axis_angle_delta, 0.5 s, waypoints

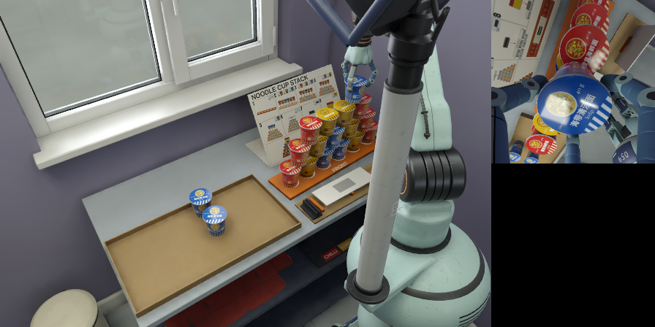R 509 -320 322, 0 -1 -100, -100 7 0, 69, tips 0 -41 146, 37 22 146, -37 21 146. Base. Camera -333 659 1014, 65 -39 -65, -55 -84 -4

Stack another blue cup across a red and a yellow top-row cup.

position: 0.0 0.0 -1.1; rotation: -0.41 -0.91 0.07 0.1; gripper: 6.7; thumb: 0.0 0.0 0.0; index: 0.1 0.1 0.0; middle: -0.1 0.1 0.0
